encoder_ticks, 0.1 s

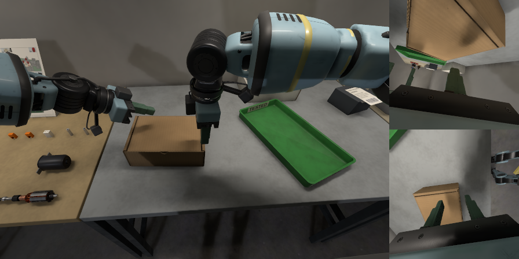R joints 126 21 -99 96 99 -84 -16, 495 -58 160, 6 0 -100, -100 1 -6, 50. L joints 138 34 -136 94 1 17 99, 603 95 152, 34 -74 -58, 91 42 1, 0. Torso joints 437. Base. Head -5 46. Camera 177 -6 499, 69 -6 -72, -9 -100 0
3484,2290,924,3143,3169,1096,1870,50,3619,2435,498,3121,2058,2237,3178,0,437,0,0,2048,1991,2572

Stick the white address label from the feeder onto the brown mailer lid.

3484,2290,924,3144,3169,1096,1870,50,3618,2433,498,3121,2058,2236,3179,0,437,2,-22,2048,1991,2572
